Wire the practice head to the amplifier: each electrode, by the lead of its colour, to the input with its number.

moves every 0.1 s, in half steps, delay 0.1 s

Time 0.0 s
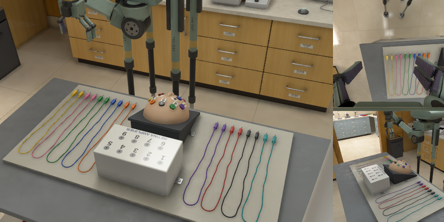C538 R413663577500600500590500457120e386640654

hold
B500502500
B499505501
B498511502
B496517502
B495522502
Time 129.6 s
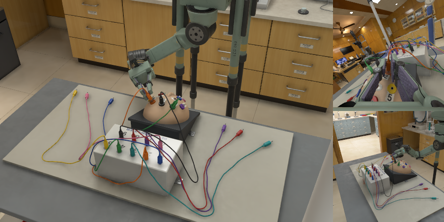C538 R482680507518496402411542482011e469732643

R509518495
R511524493506498501500
R513528491
R513526491508496501500
hold
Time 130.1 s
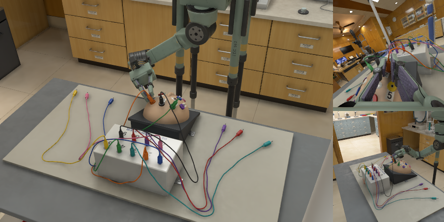C538 R483682507518496402411542482011e470733643

hold
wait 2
R504512496504498500510
R500502498502500500507
R498494500500500500500
R498494504500500500500
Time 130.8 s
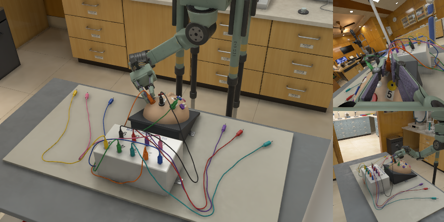C538 R483683507519496402411542482017e470734643

R497498512
R494500519
R491494531
R486484539502500500500e500478538
R486466535510502501500
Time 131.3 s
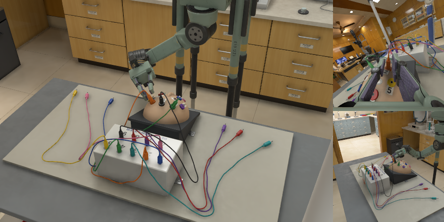C538 R482682511518496402411542482018e472733647

R491452523520504502500
R502448514530506501500
R517450510538506500500
R535460512546508499500
R549474511550508499500
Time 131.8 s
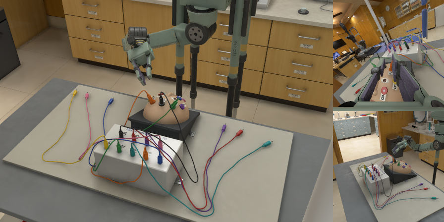C538 R481670517515518403410544494018e459709651

R562490503554508500500
R569504493557506498500
R576518482557502496500
R583532473557498496500
R588546467557496498500
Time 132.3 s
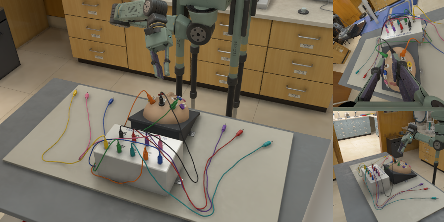C538 R498668517510563423411541522018e449666635

R590556465556492500500
R596564466558490502500
R598570466556488504500e547472326
R596572466554490506500e559498325
R592574468555492510500e578498335
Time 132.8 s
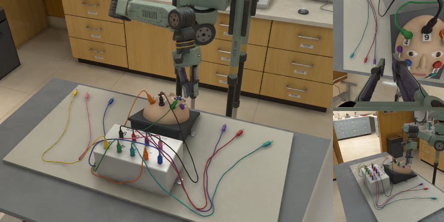C538 R523684507513593467409525534018e457645595

R583568473551496511500e588498356
R573562476545500511500e585510380
R556556482531502507500
R546552487520502504500
R531542491
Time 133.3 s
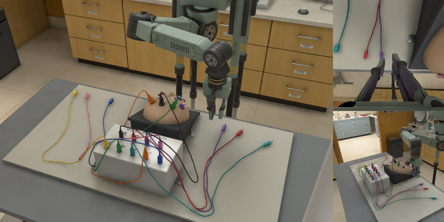C538 R544702500506599511407501537018e478647558

R521534494
R510524497
R504516498
R500508498500500500500
R500502500
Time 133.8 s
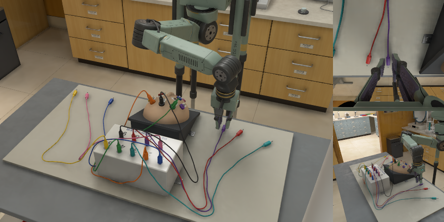C538 R549710499506599514407500538018e481650553

hold
R500500500
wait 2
R502506500
R502514502
R502520502
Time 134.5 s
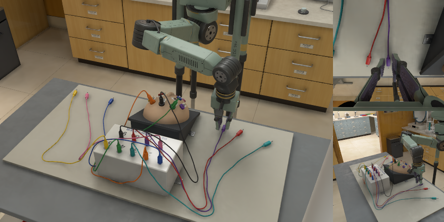C538 R549711499505599514407500538018e481651553

R500522500
R500520500
R500514500
hold
hold
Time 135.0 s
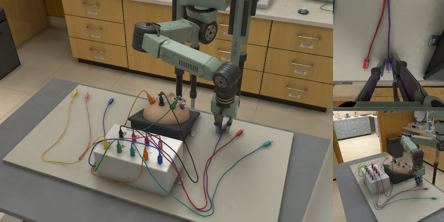C538 R549716499505599515407500538018e481653553

R500502500500500498482
hold
hold
hold
hold
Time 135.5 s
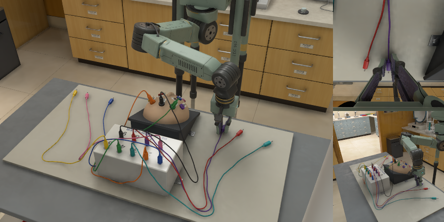C538 R549716499506599514407500538012e480653553

hold
R500502500
hold
hold
R500490500
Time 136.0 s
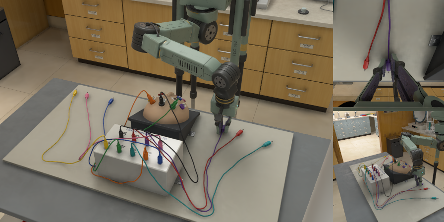C538 R549716499506599514407500538011e480653553

R498474500500498500500
R492452499496494498500
R488436501488484495500
R479422504477466488500
R469412505468446480500
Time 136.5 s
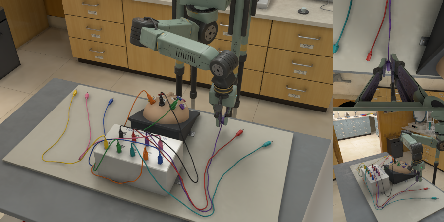C538 R547705499508599509404505529011e479649556

R463412504464436480500
R462416502461432486500
R464428502461432492500
R464438502456432495500
R464452500454436499500e457552544
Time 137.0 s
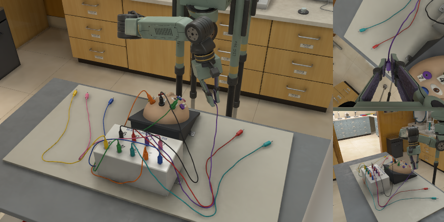C538 R538683500524596483408517465011e465651571

R464462500452438501500e459562544
R464476498449440503500
R462490500449444503500
R460508502449450503500
R457522504455458503500
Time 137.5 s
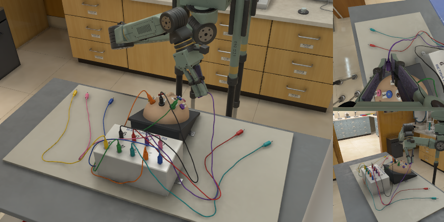C538 R527675500539582457441487421011e454668584

R463526504472474503500
R471526505488488503500
R481520504
R488512503
R494506501
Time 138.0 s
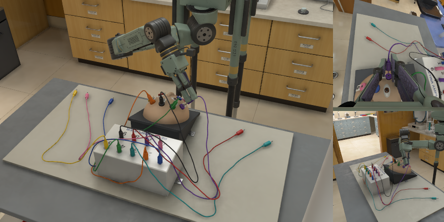C538 R519681501545574450455471416011e451685595

R498502500
hold
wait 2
R498502500
R496504502498498500500
R490508501
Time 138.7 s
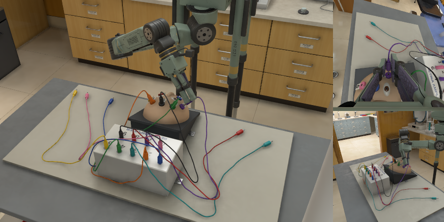C538 R518682501545574450455471416011e450686595

R488512503
R492510501
hold
hold
hold
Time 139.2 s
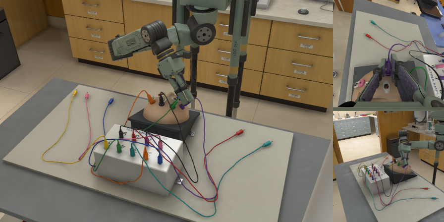C538 R517683502545574450456470416011e450688597

hold
hold
R494508501502500502500
R488514501504502502500
R486516501504502502500
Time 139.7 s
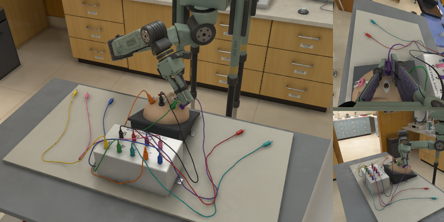C538 R516684502545574450456470415011e450688597

R482520502504502504500
R484518500
hold
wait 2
R496506500502500502510
R500500500500500500507
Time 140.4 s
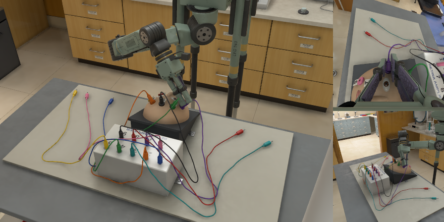C538 R515685502545574450456470416011e450689598

R504496500
hold
R500492504
R491486509
R486472519
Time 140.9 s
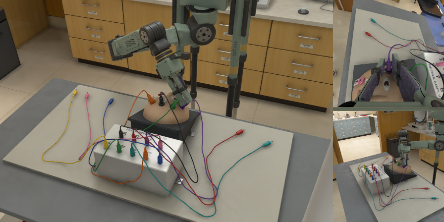C538 R515684502545574450456470416018e450689598

R481462526
R470462533504504498500
R457470542508508497500
R442480550515516494500
R425486558525524491500
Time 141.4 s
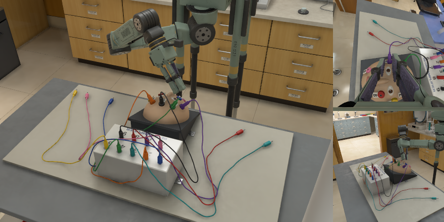C538 R508676510544575451453473416018e448684604

R411498563535534490500
R399508564541542490500
R393520557541544494500
R388532548543546496500
R392544537540544498500e503448549
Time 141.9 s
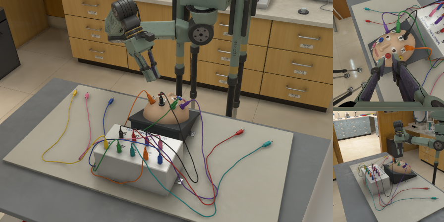C538 R484676526537585462426501432018e447678621

R390554531540542502500e506438539
R390556529538540506500e509432529
R391554525535538510500e509444513
R389550526535536512500e512436503
R390548531533534514500e511442493
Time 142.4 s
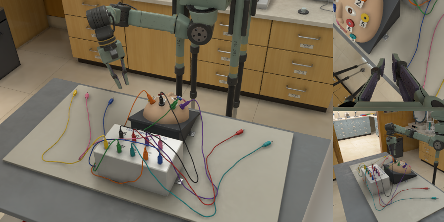C538 R455690535524595483407518469018e449664630

R387540538532532518500
R389534542530530519500
R395528543528526519500
R405524540526522517500
R415522539521516514500
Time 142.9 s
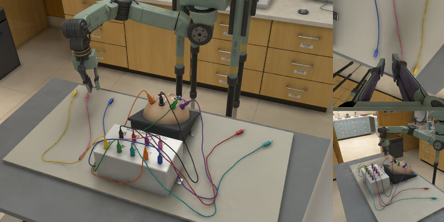C538 R426700546510599506401510501018e450654626

R428522535515510512500
R439522530509504509500
R451522525505502507500
R466522518
R477522512
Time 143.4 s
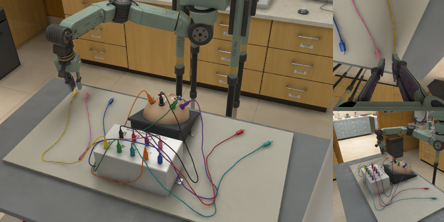C538 R407706555503598518401501512018e450654622

R487520505
R494516503
R498510502
hold
hold
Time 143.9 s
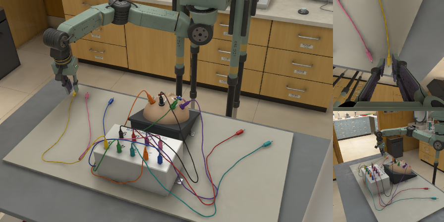C538 R403710557502598519401500512018e449657623

hold
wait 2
R498506500
R498516500
R498522500
R500522500
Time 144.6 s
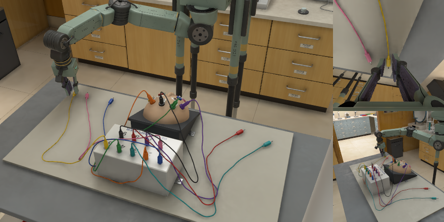C538 R403712557502598519401500512018e449657623

R500518500
R500514500
R500508500
hold
R500502500502500500482
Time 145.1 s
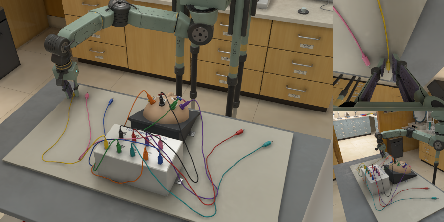C538 R403716557502598518401500512018e449659623

hold
hold
hold
hold
hold
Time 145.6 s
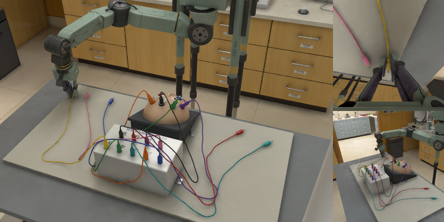C538 R403716557502598519401500512011e449659623

hold
hold
R502492498
R506482497
R515468492498500500500
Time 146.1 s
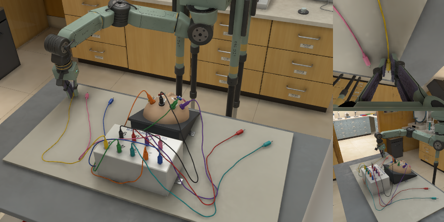C538 R403715557502598519401500512011e449659622

R528458487494502499500
R542450480480502496500
R555448474467504492500
R561450472455506489500
R563452471449508485500
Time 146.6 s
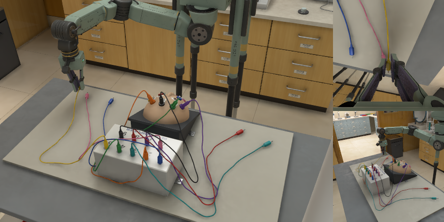C538 R414703552505600502401505513011e450655629

R567448471448512480500
R570442467448514478500
R572434467448516478500
R572432465448518478500
R572440465448520478500
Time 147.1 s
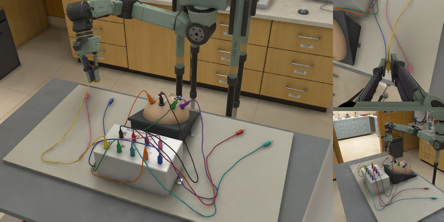C538 R432687543517588455406527518011e453663648

R572450465448518478500
R570462469448516482500
R565472471445516484500
R559480472445514488500
R553486475445510490500
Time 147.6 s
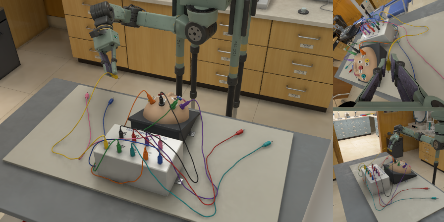C538 R451676535518554417414549514011e458682663

R549492477445508492500
R547496479445506492500
R545500479445504492500
R541504478444504494500
R541512476446504496500
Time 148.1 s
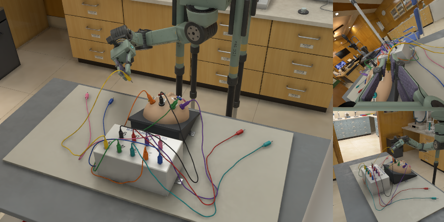C538 R463675529514504401418557491011e470715666

R543520476450502497500
R541532476458500498500
R537538476470500499500
R530534479484500498500
R524526484494500499500
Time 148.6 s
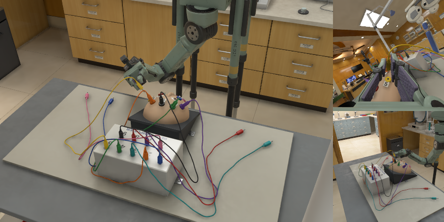C538 R474682522512466407419551471011e495751650

R515518492
R509512495
R504506496
hold
hold
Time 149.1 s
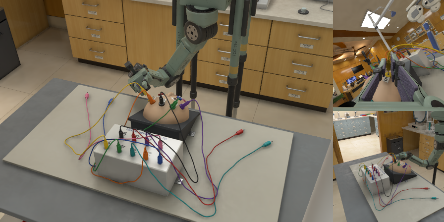C538 R477686520512465407419551471011e501756647

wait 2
R502502500
R504506500498500500500
R508510497
R509512493
R507508495
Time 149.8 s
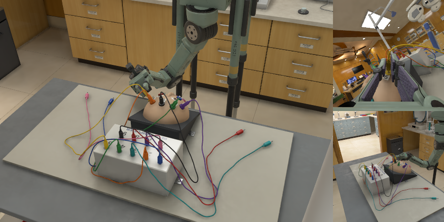C538 R478687520512465407419551471011e503757646

R504504498
hold
hold
hold
R506506497502498500500
R511512493504498500500e502500498
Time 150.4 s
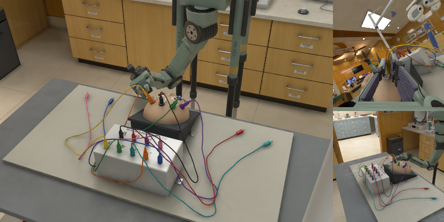C538 R479688519511464407419551471011e504757646

R515516490504496500500
R519518488506494501500
R517514490
hold
hold
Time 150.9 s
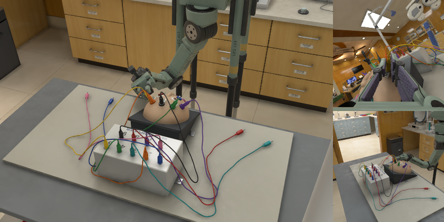C538 R480689519511465407419551471011e505758646

R506508497504496502510
R500502502502498500507
R493494505500502500500
hold
R498498502500500500500e514510485
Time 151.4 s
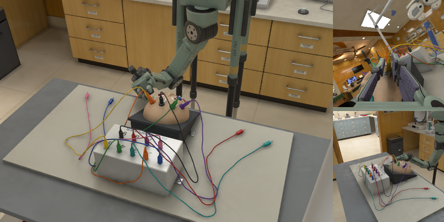C538 R480689519512465407419551471018e505758646

R498500500e529520473
Re532520467
R500502502e529516475
R499504514e525510495
R495504526
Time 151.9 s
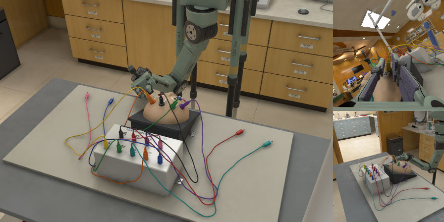C538 R479689519512465407419551471018e511761640

R490502537502500500500
R484494539508498501500
R487480531522496502500
R488468521532494501500e389428565
R491462513540494502500e359390574
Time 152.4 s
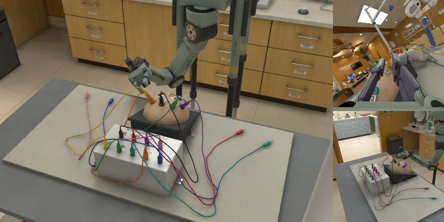C538 R477687528513476404419554475018e507758649

R493460511548492505500e348360566
R493470511548492505500e372356547
R490484515548494505500e404362534
R488504519550494505500
R486518519553494508500
